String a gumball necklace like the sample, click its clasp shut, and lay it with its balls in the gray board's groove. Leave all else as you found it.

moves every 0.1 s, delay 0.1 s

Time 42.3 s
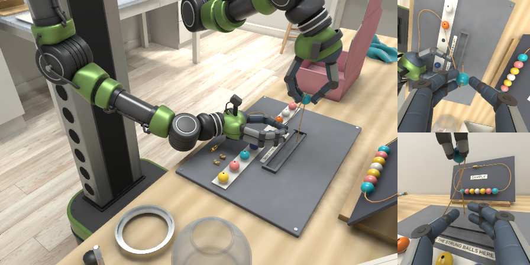C536 R551615408595500470470500405014t500484646i512515647m488515647e418580437 L560589405501600500590499457016t500517645i512483647m488483647e504565483

R520496495
R515497496
R509498498
hold
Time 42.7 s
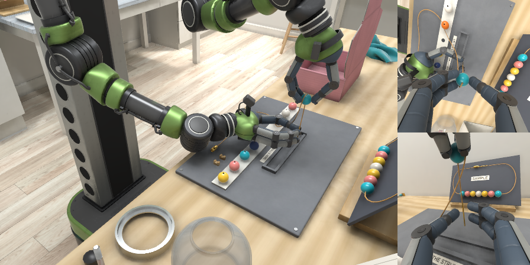C536 R558614406595500470470500405014t500484646i512515647m488515647e425579435 L560589405501600500590499457016t500517645i512483647m488483647e504565483

hold
hold
Rt500505500i500496500m500496500
Ri500495500m500495500
Rt500505500i500495500m500495500
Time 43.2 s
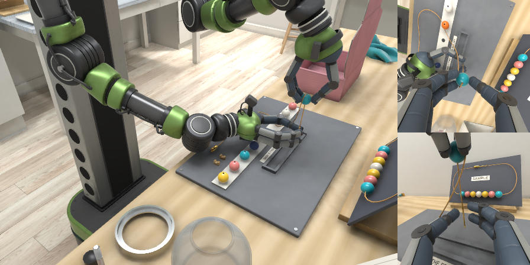C536 R558614406595500470470500405013t500485646i512514647m488514647e426579434 L560589405501600500590499457016t500517645i512483647m488483647e504565483

Rt500505500i500495500m500495500
Rt500505500i500495500m500495500
Rt500505500i500495500m500495500
Rt500502499i500499499m500499499
